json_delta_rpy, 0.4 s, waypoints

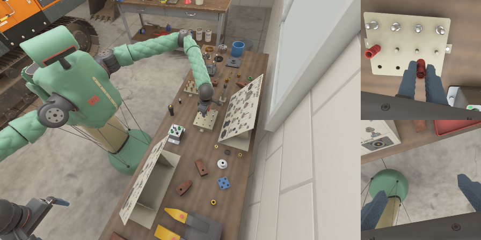R 507 -579 359, 0 0 -100, 0 -100 0, 110. L 784 217 114, 0 0 -100, -10 -99 0, 15. Base. Camera 968 -386 984, -30 48 -83, 90 42 -8

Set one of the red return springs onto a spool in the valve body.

{"right": {"position": {"x": 0.2, "y": -0.5, "z": -0.4}, "rotation": {"roll": 0.0, "pitch": -0.1, "yaw": 0.0}}, "left": {"position": {"x": -82.2, "y": -125.1, "z": 29.5}, "rotation": {"roll": 0.2, "pitch": 0.0, "yaw": -24.9}, "grip": 0.09}}
